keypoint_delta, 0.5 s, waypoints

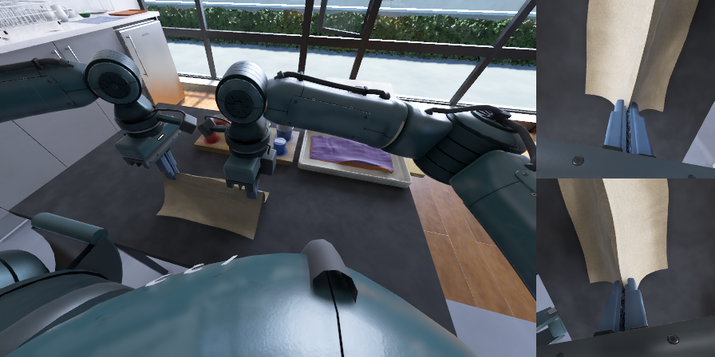R -33 313 237, -1 100 -1, 25 1 97, 2. L -226 313 292, 0 100 0, -25 0 -97, 2. Base. Head 14 49. Camera 1177, 0 75 66, 100 0 0

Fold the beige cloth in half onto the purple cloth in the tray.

R500452502502500504500500495 L500452500501500503498500495 B500500500 E501500
